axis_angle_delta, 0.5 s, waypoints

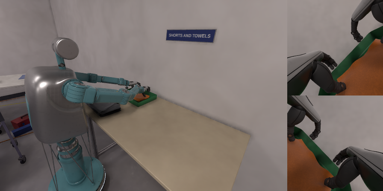R 788 -61 879, 51 11 -85, 83 18 52, 55, tips 15 12 124, 21 82 125, 4 82 125. L 799 95 876, 50 -10 -86, -84 18 -51, 56, tips 15 -12 124, 21 -82 125, 4 -82 125. Base. Camera -104 -933 1438, 63 65 -42, 72 -69 2

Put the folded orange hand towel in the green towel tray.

right position: 1.8 -0.2 0.1; rotation: 0.21 -0.98 -0.02 4.2; gripper: 6.3; thumb: 0.0 -0.4 0.0; index: 0.0 0.4 0.0; middle: 0.0 0.3 0.0
left position: 1.6 0.0 0.1; rotation: -0.20 -0.98 -0.01 4.5; gripper: 6.1; thumb: 0.0 0.2 0.0; index: 0.0 -0.2 0.0; middle: 0.0 -0.2 0.0
base: 0.0 0.0 0.0
